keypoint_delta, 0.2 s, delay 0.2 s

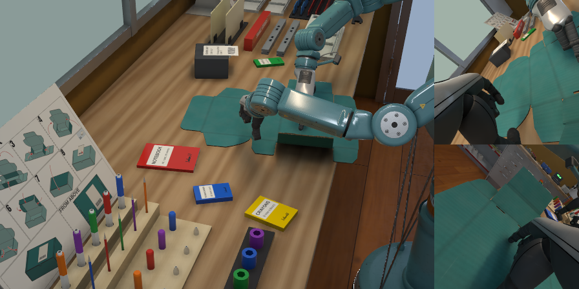R 258 866 1465, 0 100 -1, -26 -1 -96, 74, tips 15 -15 121, 15 104 124, 6 43 75. L 93 812 1310, -6 98 18, 30 19 -93, 29, tips 16 -16 107, 16 -78 108, 6 -44 74. Base. Camera 879, 0 55 84, 100 -1 0

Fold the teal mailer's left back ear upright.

R501514503497500486506501514t497509502i500486503m501500501 L513546493500501500500501500t500500500i500500500m500500500 B500500500
